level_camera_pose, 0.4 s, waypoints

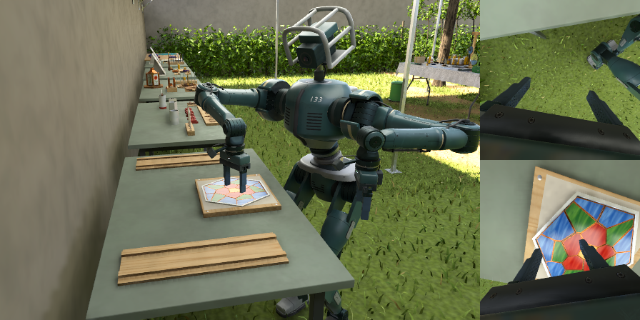R -22 526 1210, 0 100 0, -65 0 76, 73. L 358 507 1005, -1 100 0, 17 0 99, 110. Base. Camera 1400, 0 34 94, 100 1 0
R494632552500600500435500576073 L589627501499600500517500599110 B500500500

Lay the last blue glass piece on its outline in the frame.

R483617566500600500440500580110
